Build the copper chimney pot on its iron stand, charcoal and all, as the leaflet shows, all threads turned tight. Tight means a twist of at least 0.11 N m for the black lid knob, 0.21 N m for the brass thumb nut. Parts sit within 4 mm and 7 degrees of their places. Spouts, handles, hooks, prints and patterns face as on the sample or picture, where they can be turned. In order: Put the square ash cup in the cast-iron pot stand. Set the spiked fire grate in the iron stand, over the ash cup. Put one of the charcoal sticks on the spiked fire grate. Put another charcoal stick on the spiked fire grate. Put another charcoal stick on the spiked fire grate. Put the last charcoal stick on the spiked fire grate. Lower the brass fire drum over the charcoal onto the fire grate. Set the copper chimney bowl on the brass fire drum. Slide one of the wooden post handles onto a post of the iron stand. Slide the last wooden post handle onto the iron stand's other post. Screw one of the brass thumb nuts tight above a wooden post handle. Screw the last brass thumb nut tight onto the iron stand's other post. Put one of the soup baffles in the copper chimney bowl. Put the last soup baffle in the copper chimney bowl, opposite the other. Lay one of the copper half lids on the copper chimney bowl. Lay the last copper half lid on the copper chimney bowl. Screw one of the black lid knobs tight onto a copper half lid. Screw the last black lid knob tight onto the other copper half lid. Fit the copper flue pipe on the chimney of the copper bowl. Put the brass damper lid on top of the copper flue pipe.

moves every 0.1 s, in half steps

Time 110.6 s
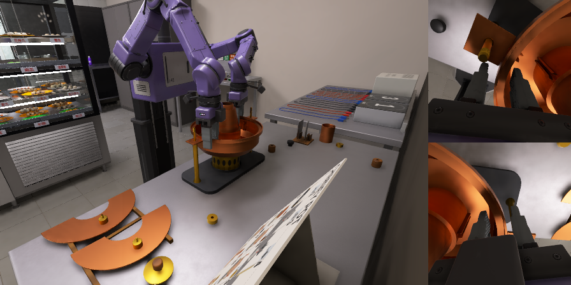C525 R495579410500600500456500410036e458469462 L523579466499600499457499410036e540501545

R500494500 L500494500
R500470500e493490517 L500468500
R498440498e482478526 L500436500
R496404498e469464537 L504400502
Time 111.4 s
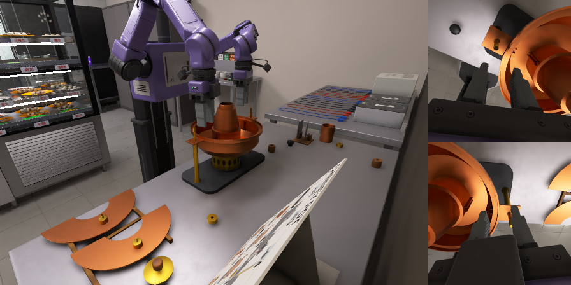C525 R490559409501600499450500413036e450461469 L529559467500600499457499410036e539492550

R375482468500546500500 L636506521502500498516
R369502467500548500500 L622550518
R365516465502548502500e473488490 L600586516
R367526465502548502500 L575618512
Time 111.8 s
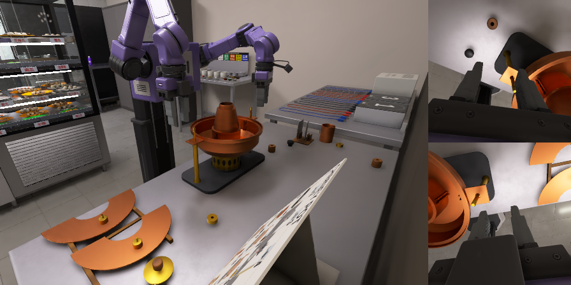C525 R469557404501600499429500429036e443457469 L549563470500600499457499410052e542496553

R371532467500546502500 L559634509
R391532473500540502500 L549642508
R414526479500530502500 L543638506
R449516488500518502500 L533620505
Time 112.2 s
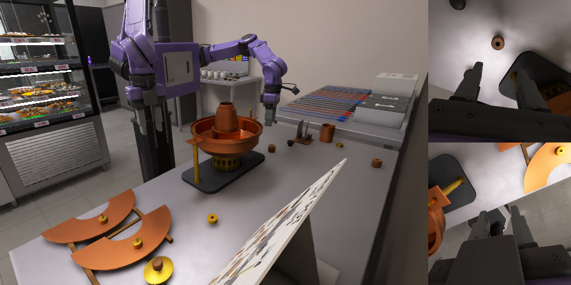C525 R451562399501600500415501447036e440456465 L559585471500600500457500410052e545508551

L525594506
R492502499 L514558503
hold
hold
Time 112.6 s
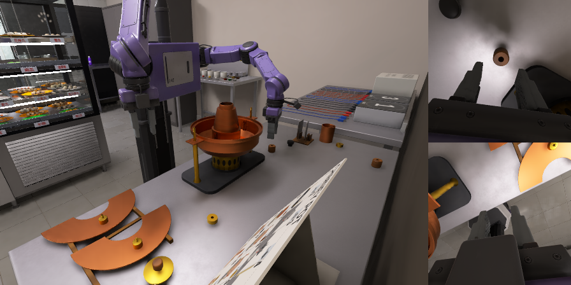C525 R448563398500600500413500451036e439456464 L562598472500600500457500410052e545515549

hold
hold
hold
hold
hold
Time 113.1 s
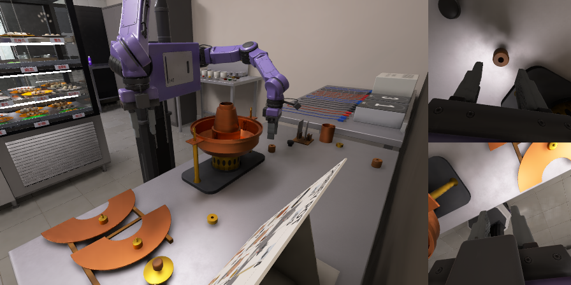C525 R448563398500600500413500451036e439456464 L562598471500600499457500410052e545515549

R502500498 L502500498
hold
hold
hold
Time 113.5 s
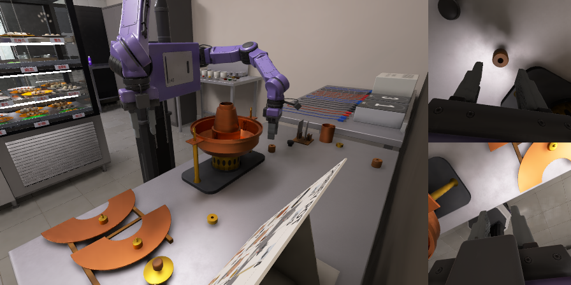C525 R448563398500600500413500450036e440456464 L562598471500600499457500410052e545516549

L500500500
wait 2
L500516498
L502532498
L502548498
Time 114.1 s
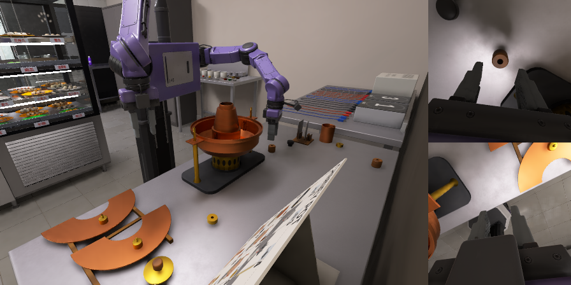C525 R448563398500600500413500451036e440456464 L562600471500600499457500410052e545517549

L502554498
L500556500
L502550500500500500500
L500540500
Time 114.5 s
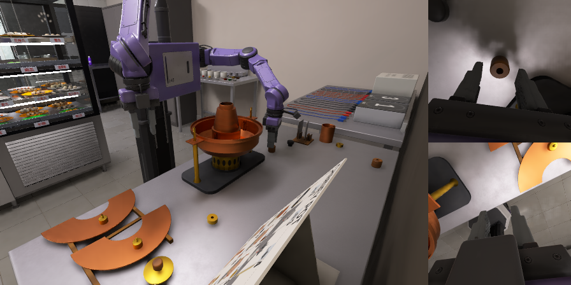C525 R448563398500600500413500451036e440456464 L562608471500600500457500410052e544522547

L500528500
hold
hold
hold
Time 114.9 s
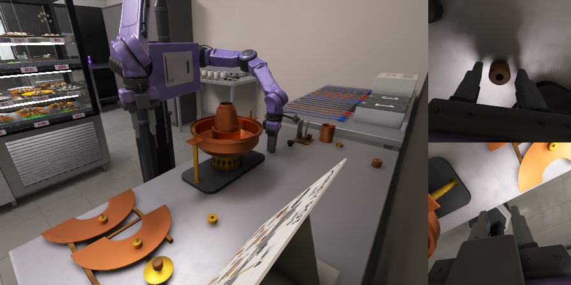C525 R448563398500600500413500451036e440456464 L562612471500600500457500410052e543524546

L500500500500500500460
L500500500500500500460
L500500500500500500460
L500500500500500500490
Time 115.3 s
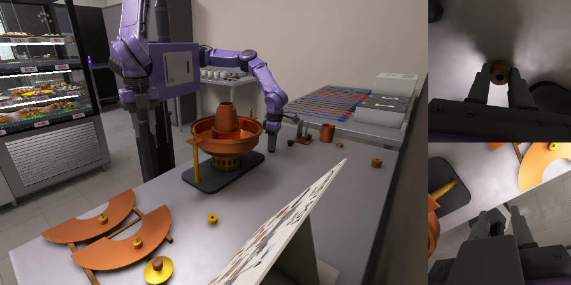C525 R448563398500600500413500451036e440456464 L562612471500600500457500410030e543525546

L500494500500500500490
L498470500500500500490
L496438500
L488402499
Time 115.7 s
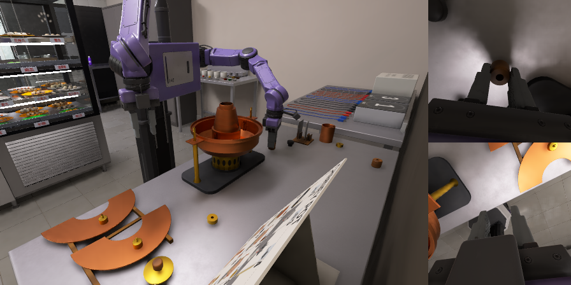C525 R448563398500600500413500451036e440456464 L562607470500600499457500410030e544522547

L480376498
L471362494
L467356495
L463356493
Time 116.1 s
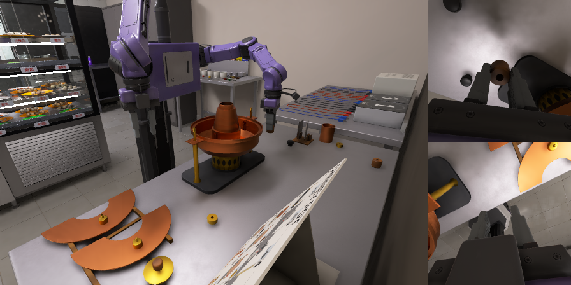C525 R448563398500600500413500451036e440456464 L558585470501600499457500410030e545510550

L459356493
L453360492
L445364491
L429374488
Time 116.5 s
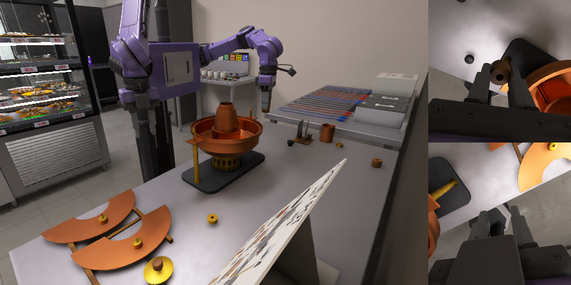C525 R448563398500600500413500451036e440456464 L550562468501600499457500410030e542498552

L416388485
L416416483
L427442486
L453468490
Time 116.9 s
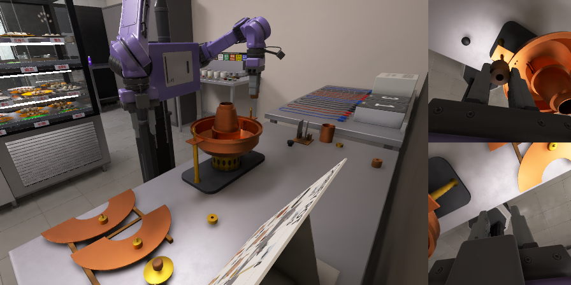C525 R448563398500600500413500451036e440456464 L537549466501600500457500410030e537489550

hold
hold
hold
hold
hold
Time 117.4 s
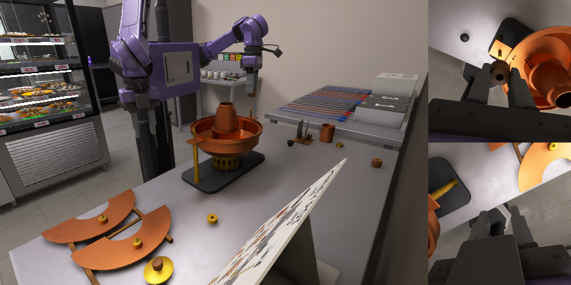C525 R448563398500600500413500450036e440456464 L536548466500600500457500410030e536488550

L500518500e500500500
L500534500
L498548500
L500550500
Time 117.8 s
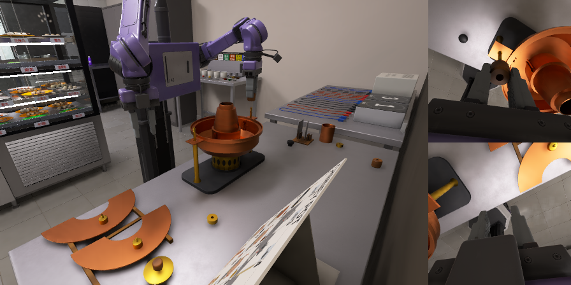C525 R448563398500600500413500451036e440456464 L535553466500600500457500410030e537489549

L500544500
L500536502
L500528502
L500526500
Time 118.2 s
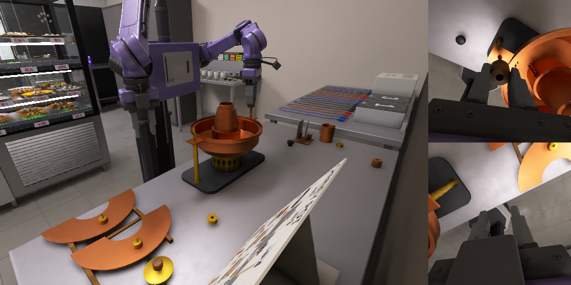C525 R448563398500600500413500451036e440456464 L536559466500600500457500410030e538492549

L500532500
L500540500
L500546500
L500546502
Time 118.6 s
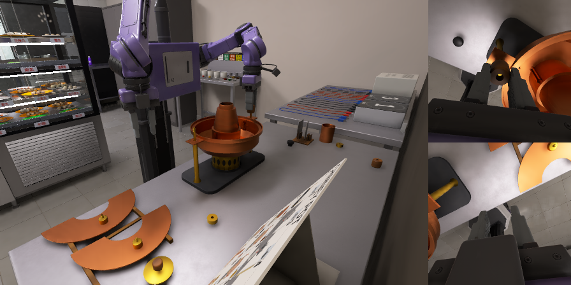C525 R448563398500600500413500451036e440456464 L536565466500600500457500410030e539495548

L500538500
L498528500
L498516500
hold
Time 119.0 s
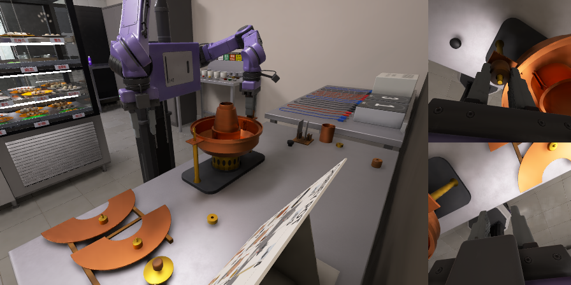C525 R448563398500600500413500451036e440456464 L536570466500600500457500410030e540497548

hold
hold
L500502502500500500512
hold
L500500500
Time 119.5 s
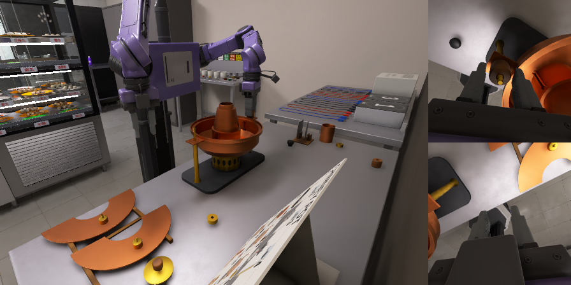C525 R448563398500600500413500451036e440456464 L536570466500600500457500410042e540498548

hold
L500484500
L500460500
L509436513500506500500
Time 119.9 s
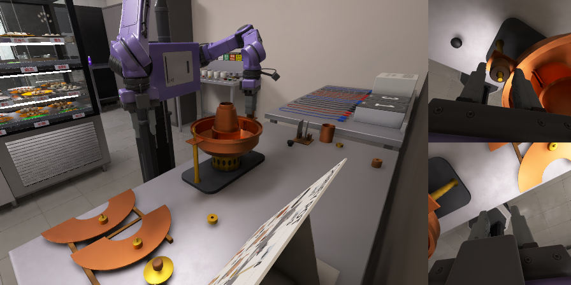C525 R448563398500600500413500451036e440456464 L536567466500600500456500410042e540497548

L525424534500516498500
L545438560502530498500
L563468581504538498500
L572500592504546498500
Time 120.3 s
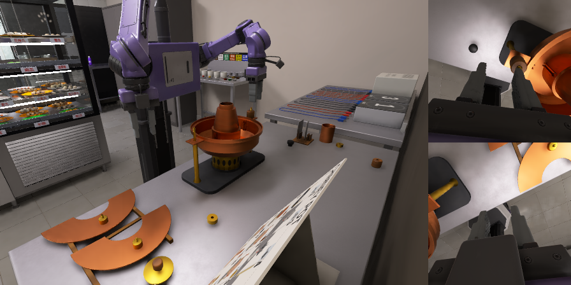C525 R448563398500600500413500451036e440456464 L543558475502600500443501418042e541491556

L574522598504548498500
L574532598504548498510
L572536598506548498500
L572536598506548498500
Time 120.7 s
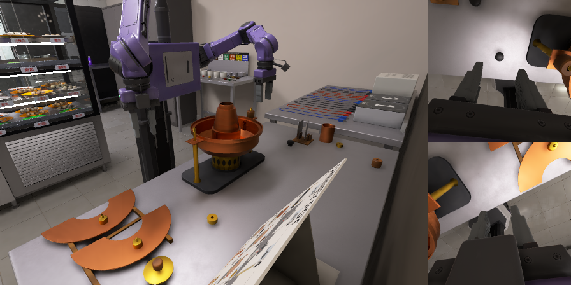C525 R448563398500600500413500451036e440456464 L555563491503600501423503437052e546492570

L574536598506550498500
L574536598506548498500
L574536598506548498500
L574536598506548498500
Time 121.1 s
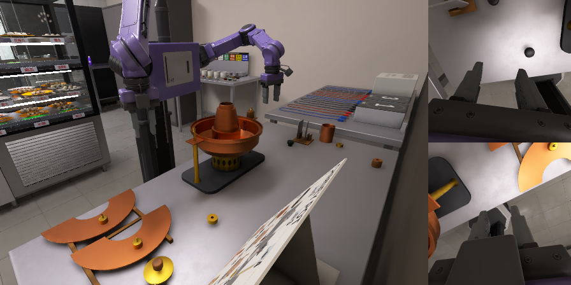C525 R448563398500600500413500451036e440456464 L567569507505600503409506460052e548494583

L575536600506548498500
L574536598506550498500
L574536598506550500500
L574536598506550500500
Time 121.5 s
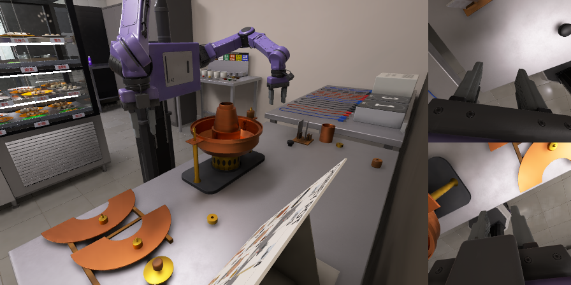C525 R448563398500600500413500451036e440456464 L580574522507600504401508487052e548497595

L574536598508548499500
L574536598508548497500
L574536598508548497500
L574536598508548499500
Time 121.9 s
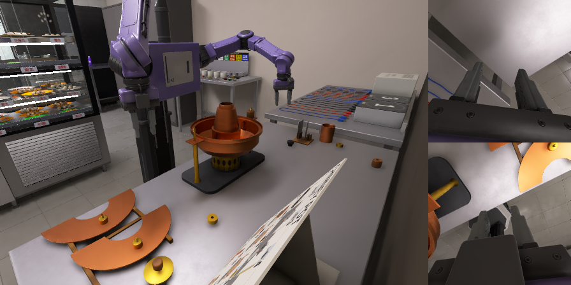C525 R448563398500600500413500451036e440456464 L592580538509599506401508514052e547500604

L574536598508548499500
L574536598508548499500
L575536600508548499500
L574536598508548499500
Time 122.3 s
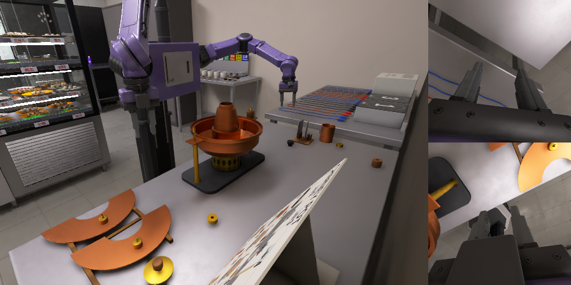C525 R448563398500600500413500451036e440456464 L604586554511599507409507540052e546503609

L574536598508548499500
L574536598510548499500
L574536598510550501500
L574534598510550501500
